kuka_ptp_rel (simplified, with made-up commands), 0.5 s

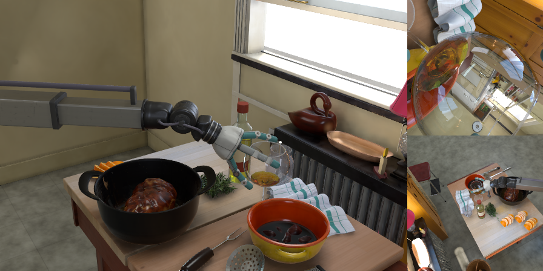R joints -5 202 202 0 -29 0, 1107 84 205, 87 7 -48, 48 4 87, 142, tips 0 -82 147, 72 41 146, -71 41 146. Torso joints 687. Camera 1131 -999 780, -16 89 -42, 98 18 1

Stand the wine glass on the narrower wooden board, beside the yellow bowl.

PTP_REL {A1 -1.02, A2 -34.3, A3 -34.3, A4 -2.91, A5 10.40, A6 3.30}
